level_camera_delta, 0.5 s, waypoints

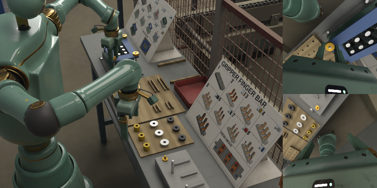R -56 822 906, -1 100 0, -26 -1 -97, 110. L -154 923 1495, 1 100 -1, 52 0 85, 30. Base. Camera 1041, -1 61 79, 100 2 0

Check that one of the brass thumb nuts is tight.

R500500500 L500501501500555499507 B500500500
